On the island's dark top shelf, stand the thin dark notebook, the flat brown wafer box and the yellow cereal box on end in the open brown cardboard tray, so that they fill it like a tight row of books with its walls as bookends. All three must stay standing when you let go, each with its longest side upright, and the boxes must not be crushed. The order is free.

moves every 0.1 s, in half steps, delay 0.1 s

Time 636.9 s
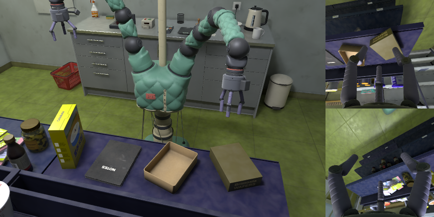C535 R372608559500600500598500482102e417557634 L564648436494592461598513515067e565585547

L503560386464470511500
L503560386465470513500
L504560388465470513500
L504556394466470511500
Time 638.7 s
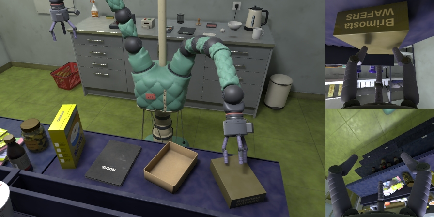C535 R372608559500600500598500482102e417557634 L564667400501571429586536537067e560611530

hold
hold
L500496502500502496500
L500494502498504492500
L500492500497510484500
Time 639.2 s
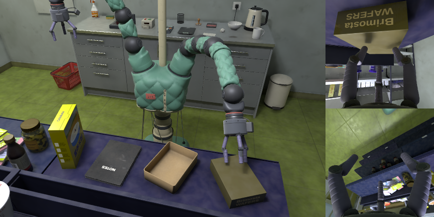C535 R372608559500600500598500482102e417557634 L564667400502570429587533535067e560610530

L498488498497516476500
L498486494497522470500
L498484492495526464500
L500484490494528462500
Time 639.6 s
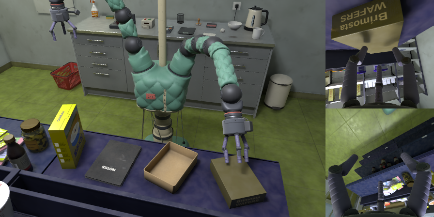C535 R372608559500600500598500482102e417557634 L564665399505568427596518523067e559610530

L500484490494528460500
L500484490494528460500
L500484490494528460500
L500486490494528460500
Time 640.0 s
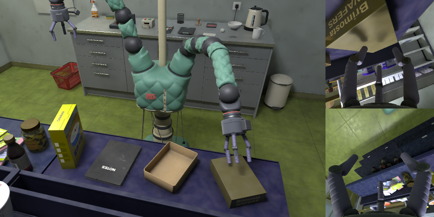C535 R372608559500600500598500482102e417557634 L564663397507565425600499509067e558610530

L500486490494526460500
L500486490494526460500
L500488490494528460500
L500490490496528460500
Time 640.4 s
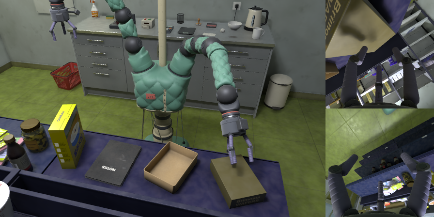C535 R372608559500600500598500482102e417557634 L564662395510561421597476494067e557611530

L498490492496528460500
L498490492496528460500
L498490492494528460500
L498492492494528460500
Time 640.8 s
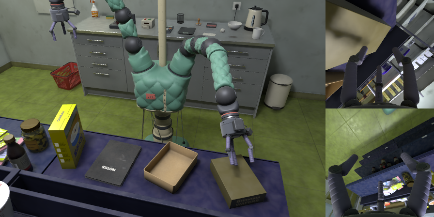C535 R372608559500600500598500482102e417557634 L563661393510556418585452478067e557611529

L500496492494526460500
L498500492494526460500
L498502492496526460500
L498504492496528460500
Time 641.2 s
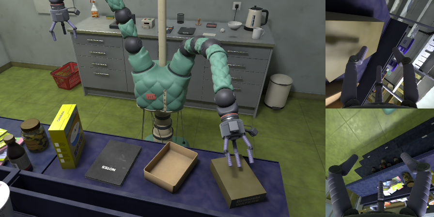C535 R372608559500600500598500482102e417557634 L563661391510552415570436469067e557613529

L498504492494528460500
L498506492494528458500
L498506492494528458500
L498508492494526460500
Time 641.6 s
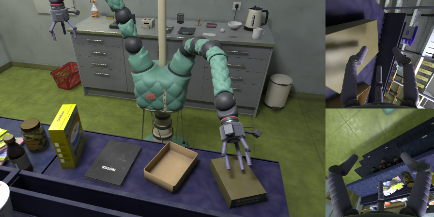C535 R372608559500600500598500482102e417557634 L563663389508547412544419460067e557615528

L498508492494526460500
L496512492494528460500
L496510492494528460500
L496508492493524464500
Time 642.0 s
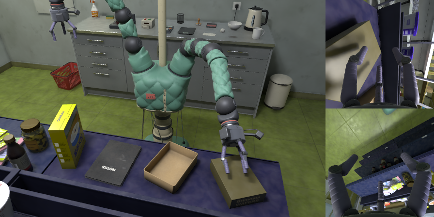C535 R372608559500600500598500482102e417557634 L562665387504543410518411458067e558617527

L496508494495522468500
L498506498495516476500
L500500500497512482500
L500500502
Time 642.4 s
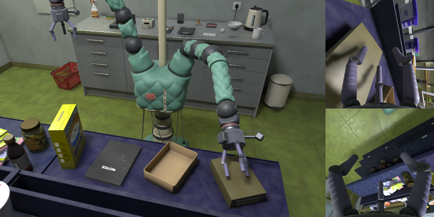C535 R372608559500600500598500482102e417557634 L562666385502541409503409459067e558620526

hold
hold
hold
hold
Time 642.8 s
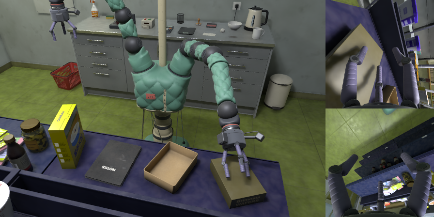C535 R372608559500600500598500482102e417557634 L562666385502541409501409459067e558620526

hold
hold
hold
L498496506
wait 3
L498504506
L500508506
L500512506
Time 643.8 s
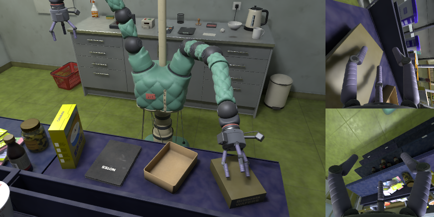C535 R372608559500600500598500482102e417557634 L562667385502541409501409459067e558620526

L500512504
hold
hold
hold
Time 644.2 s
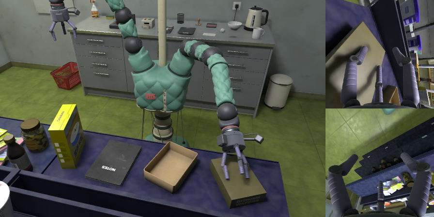C535 R372608559500600500598500482102e417557634 L562669385502541409501409459067e558621526

hold
L500506504
L500510504
L500516504
L500520504
L500522504
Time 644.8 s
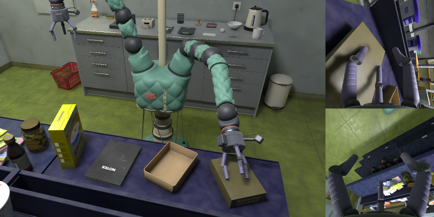C535 R372608559500600500598500482102e417557634 L562669385502540408501408460067e558622526

L500524506
L500524510
L503524520
L507526536
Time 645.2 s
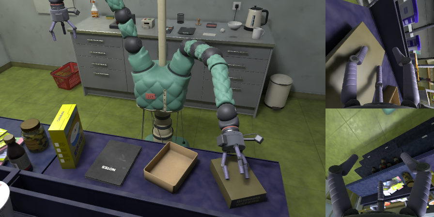C535 R372608559500600500598500482102e417557634 L562669386502539408501408461066e559622526

L512526554
L515526571
L517526581
L517526587
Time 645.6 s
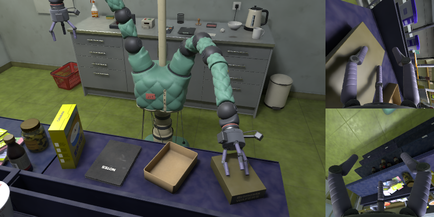C535 R372608559500600500598500482102e417557634 L564669392502538408501408462066e559621534

L517526587
L517526587
L517526585506502500500
L517526581
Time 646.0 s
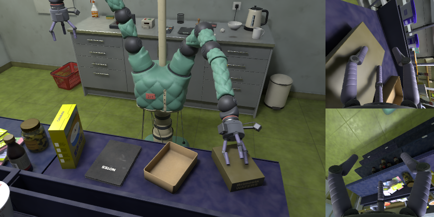C535 R372608559500600500598500482102e417557634 L567669407502538407501407462066e561619546

L515526573
L512526558
L508526542
L503526528
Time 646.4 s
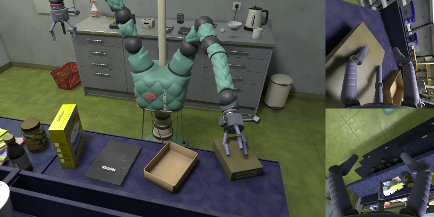C535 R372608559500600500598500482102e417557634 L569669416501538407500407462066e562617554

hold
L500526512
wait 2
L500520510506500500509
L500512512
L501498514
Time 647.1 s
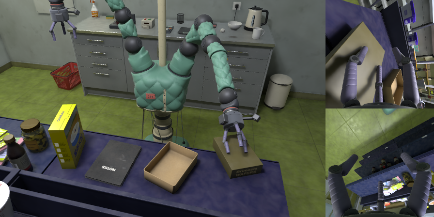C535 R372608559500600500598500482102e417557634 L569669417501538407500407462066e562617556

L503482520504502500514
L505468536498508500500
L510460554490514502508
L517462577482522503500
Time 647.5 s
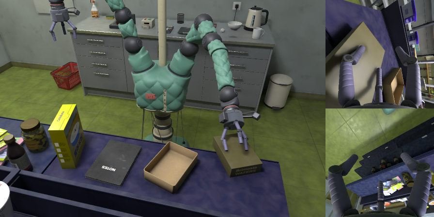C535 R372608559500600500598500482102e417557634 L570666421498537407499407463087e564611560

L520478595478528505510
L524494601474532505500
L526510599474534507507
L525530585474536507500
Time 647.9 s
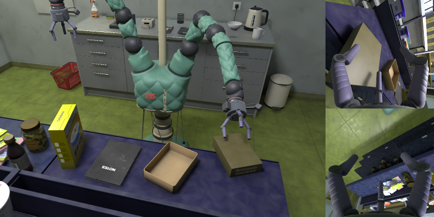C535 R372608559500600500598500482102e417557634 L574664437482525405497403476102e570606570

L527546569474536507500
L528568553474538507500
L528580543476538509500
L526584539478536509500
